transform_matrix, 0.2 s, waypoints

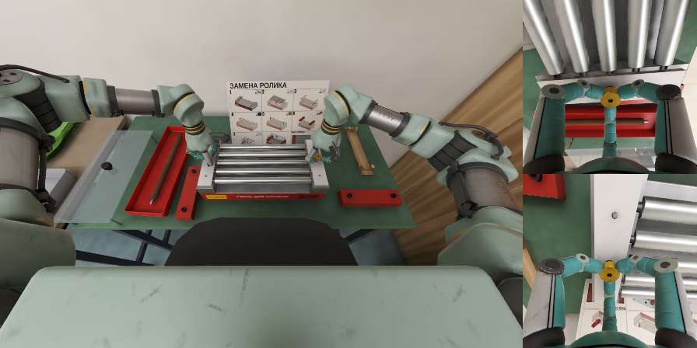R 499 -210 135, 0 0 -100, 41 91 0, 22, tips 0 -19 132, 16 9 132, -17 9 132. L 499 200 135, 0 0 -100, -90 -43 0, 22, tips 0 20 132, 16 -9 132, -16 -9 132. Base. Head 0 57. Camera 97 0 659, 54 0 -84, 0 -100 0
right matrix: -0.911 0.412 -0.002 0.499 0.412 0.911 0.002 -0.210 0.002 0.001 -1.000 0.135; gripper: 0.022; thumb: 0.000 -0.019 0.132; index: 0.016 0.009 0.132; middle: -0.017 0.009 0.132
left matrix: 0.426 -0.905 0.002 0.499 -0.905 -0.426 0.000 0.200 0.001 -0.002 -1.000 0.135; gripper: 0.022; thumb: 0.000 0.020 0.132; index: 0.016 -0.009 0.132; middle: -0.016 -0.009 0.132
base: 0.000 0.000 0.000
head: -0.001 0.999

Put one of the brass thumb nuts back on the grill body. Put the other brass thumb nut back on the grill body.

right matrix: -0.561 0.828 -0.001 0.499 0.828 0.561 0.003 -0.211 0.003 0.000 -1.000 0.135; gripper: 0.023; thumb: 0.000 -0.021 0.132; index: 0.017 0.009 0.132; middle: -0.018 0.010 0.132
left matrix: -0.113 -0.994 0.001 0.498 -0.994 0.113 -0.001 0.199 0.001 -0.001 -1.000 0.135; gripper: 0.023; thumb: 0.000 0.022 0.132; index: 0.018 -0.009 0.132; middle: -0.018 -0.009 0.132
head: -0.002 0.998
